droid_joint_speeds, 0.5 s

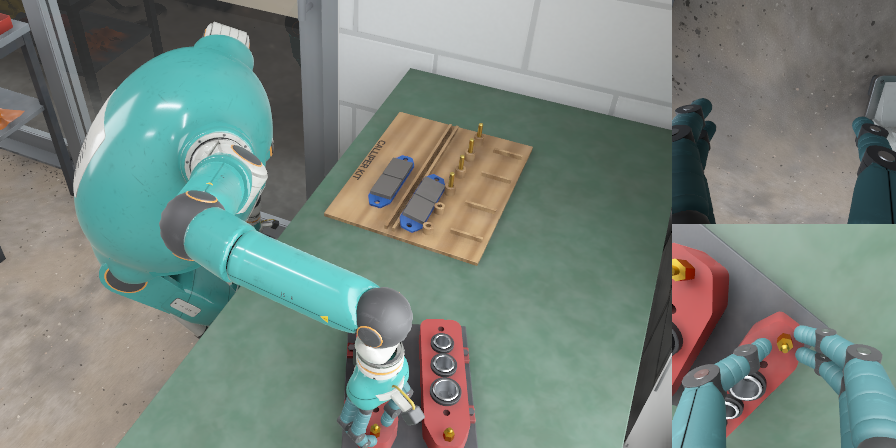R joints 84 132 -72 71 121 -88 113, 297 -714 920, 0 -1 -100, -85 -53 0, 21, tips 0 -20 145, 12 17 146, -12 18 147. L joints 11 37 -45 66 -164 26 -46, 85 354 217, 0 0 -100, 0 -100 0, 126, tips 0 75 145, 12 -74 147, -12 -74 147. Torso joints 309. Base. Camera 191 -1252 1812, 7 73 -68, 100 -10 0

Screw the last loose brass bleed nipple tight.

[0.26, -0.01, -0.10, 0.02, -0.13, -0.09, -2.11, 0.83, 0.000, 0.003, 0.000, 0.000, 0.000, 0.000, 0.000, -0.002, -0.001, 0.00, 0.00, 0.00, 0.00, 0.00, 0.00, 0.00, 0.00, 0.000, 0.000, 0.000, 0.000, 0.000, 0.000, 0.000, 0.000, 0.000, 0.000, 0.000, 0.000, 0.000]
